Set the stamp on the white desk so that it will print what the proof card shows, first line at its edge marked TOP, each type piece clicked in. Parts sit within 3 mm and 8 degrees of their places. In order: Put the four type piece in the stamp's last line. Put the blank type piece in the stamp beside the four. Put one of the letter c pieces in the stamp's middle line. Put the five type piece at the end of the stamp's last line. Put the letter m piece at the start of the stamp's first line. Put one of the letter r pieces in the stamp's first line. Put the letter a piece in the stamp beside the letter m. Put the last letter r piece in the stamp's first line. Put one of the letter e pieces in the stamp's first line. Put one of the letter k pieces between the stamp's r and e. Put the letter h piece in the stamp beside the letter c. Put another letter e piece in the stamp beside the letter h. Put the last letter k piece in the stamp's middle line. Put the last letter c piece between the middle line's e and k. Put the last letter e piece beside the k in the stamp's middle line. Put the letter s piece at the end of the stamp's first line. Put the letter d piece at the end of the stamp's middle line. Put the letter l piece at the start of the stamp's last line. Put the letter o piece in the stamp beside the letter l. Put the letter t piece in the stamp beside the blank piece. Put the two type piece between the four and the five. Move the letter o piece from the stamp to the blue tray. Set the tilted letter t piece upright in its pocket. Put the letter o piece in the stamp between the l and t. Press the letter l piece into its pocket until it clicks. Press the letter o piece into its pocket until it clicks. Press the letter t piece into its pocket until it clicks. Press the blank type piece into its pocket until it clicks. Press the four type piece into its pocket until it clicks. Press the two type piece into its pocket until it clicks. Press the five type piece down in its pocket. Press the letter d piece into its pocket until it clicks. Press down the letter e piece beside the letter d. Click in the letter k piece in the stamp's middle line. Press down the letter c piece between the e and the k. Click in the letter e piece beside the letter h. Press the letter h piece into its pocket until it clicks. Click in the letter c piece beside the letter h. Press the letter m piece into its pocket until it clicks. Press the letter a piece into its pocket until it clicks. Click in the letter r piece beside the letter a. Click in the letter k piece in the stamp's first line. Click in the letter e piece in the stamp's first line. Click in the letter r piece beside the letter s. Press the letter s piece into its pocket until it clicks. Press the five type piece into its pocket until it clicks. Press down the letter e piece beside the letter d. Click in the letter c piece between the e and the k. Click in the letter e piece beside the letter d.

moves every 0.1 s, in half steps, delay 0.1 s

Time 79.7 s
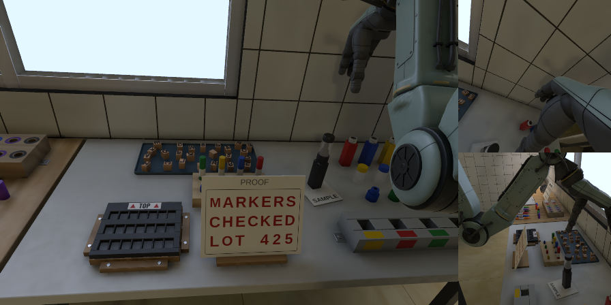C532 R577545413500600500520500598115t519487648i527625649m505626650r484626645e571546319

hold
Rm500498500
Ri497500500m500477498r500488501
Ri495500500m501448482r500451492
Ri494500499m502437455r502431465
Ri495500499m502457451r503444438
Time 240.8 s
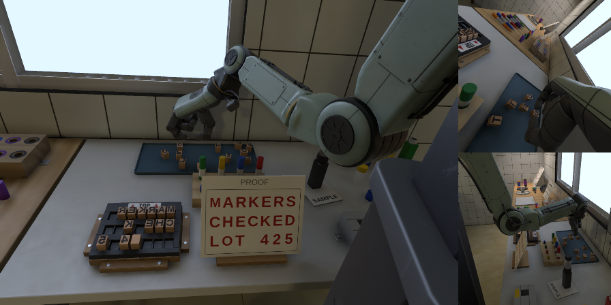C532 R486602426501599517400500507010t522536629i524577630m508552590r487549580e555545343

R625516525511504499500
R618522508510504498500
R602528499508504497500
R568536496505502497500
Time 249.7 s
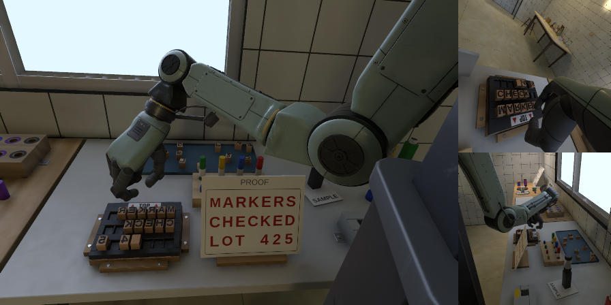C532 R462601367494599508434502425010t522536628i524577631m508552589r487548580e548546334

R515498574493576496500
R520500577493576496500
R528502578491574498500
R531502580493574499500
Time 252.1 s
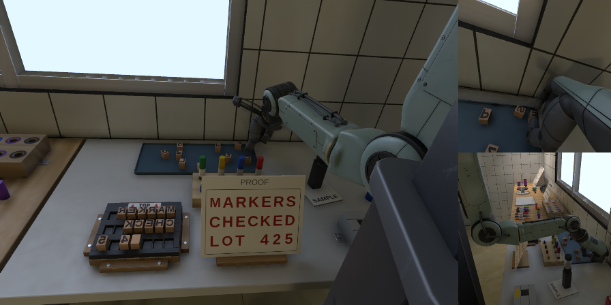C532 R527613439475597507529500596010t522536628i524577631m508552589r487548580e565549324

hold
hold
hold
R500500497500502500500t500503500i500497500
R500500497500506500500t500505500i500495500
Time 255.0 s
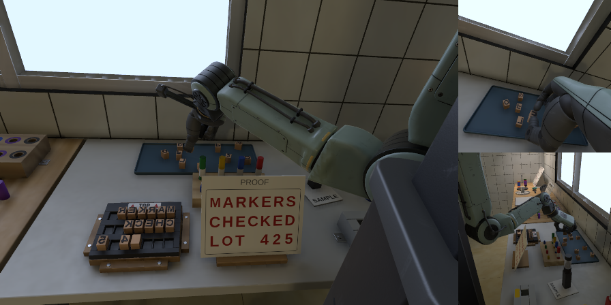C532 R484598410472596505519500598007t522538629i524573631m508554576r487552568e564549321

R424496393497490503500
R432498387497490503500
R440502383496488505500
R449504380496488505500
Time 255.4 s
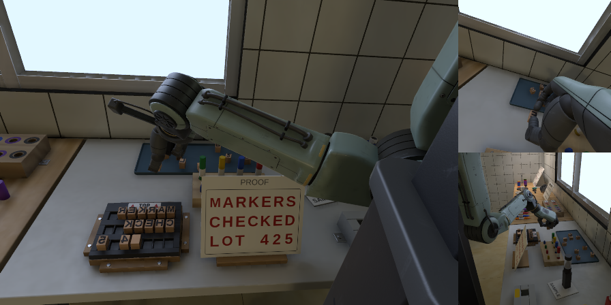C532 R465597383470596503511501599007t522538629i524573631m508554576r487552568e563549320

R455506378497488503500
R467510386497490503500
R476514397496490502500
R487518421
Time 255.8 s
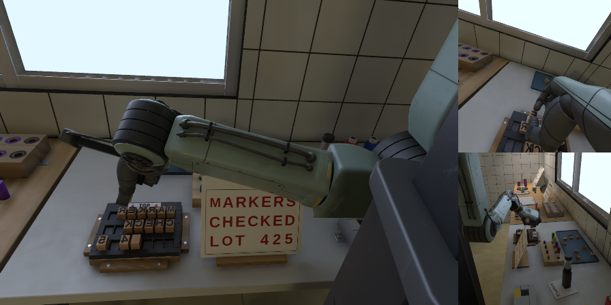C532 R457599357468595500503501600007t522538629i524573631m508554576r487552568e564549318

R492520448497496500500
R497518473
R499512492
hold
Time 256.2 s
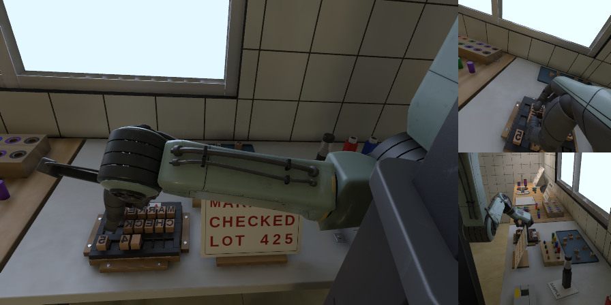C532 R455602347468595498501502600007t522538629i524573631m508554576r487552568e563549318

hold
R500500500499498502500
hold
hold
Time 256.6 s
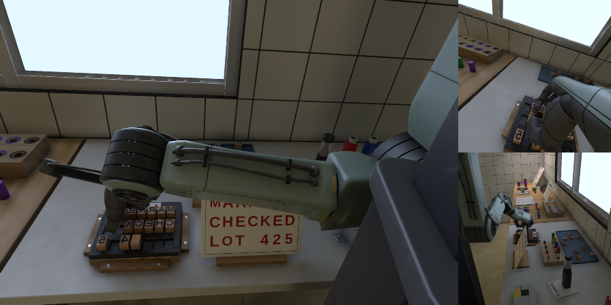C532 R455603347468595497500503600007t522538629i524573631m508554576r487552568e564549318

hold
R500504500500498494500
R502508501501496490500
R500514500
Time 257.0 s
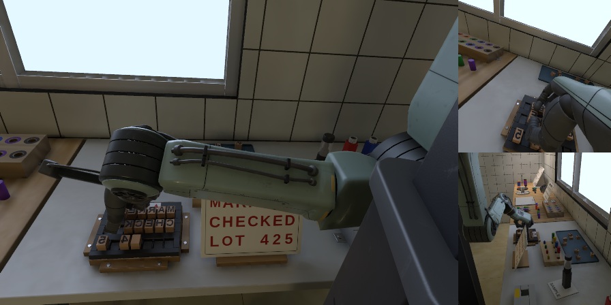C532 R455604347470595497499503600007t522538629i524573631m508554576r487552568e564549318

R500516500503498497500
R500516500
R500514500500500500500
R500510500
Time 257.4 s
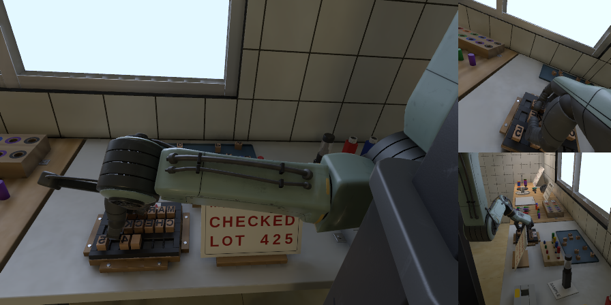C532 R456607347473596498498502600007t522538629i524573631m508554576r487552568e562549318

R500506500
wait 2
R500500500
hold
Rt500506497i501495498
Rt500502499i500498499
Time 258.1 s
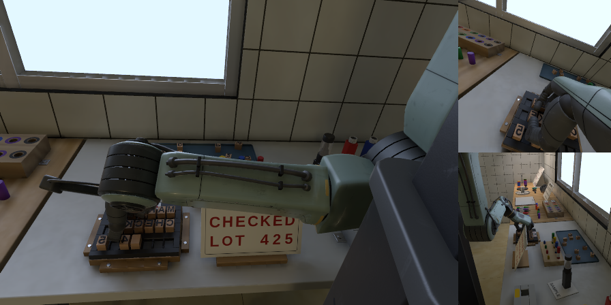C532 R456608347472596497498502600007t522538629i524573631m508554576r487552568e562549318

Rt500499500i500501500
hold
Rt500498500i500501500
Rt500498500i500503500m500499505r500498504
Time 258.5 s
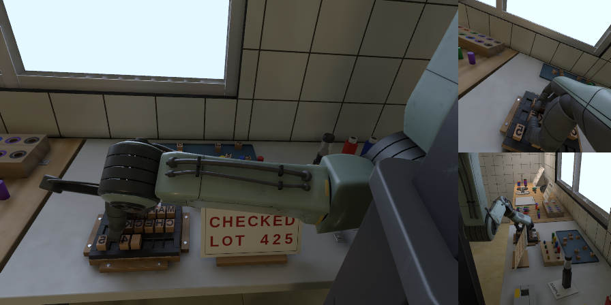C532 R456608347472596497498502600007t522537629i524573631m508554576r487552568e562549318

Rt500499500m500499507r500497507
Rm500500507r500497508
R500498500m500500507r500499506
R500492500m500499505r500500503
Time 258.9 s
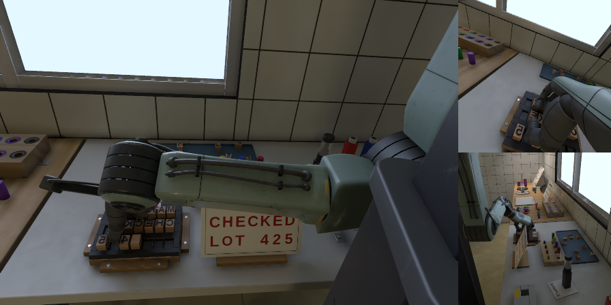C532 R456608347472596497498502600010t522536629i524576631m508553582r487549575e562549318

R499486504r500500502
R497478521500492497500m500500502
R493472542501484493500m500500502r500500502
R493474566502478489500
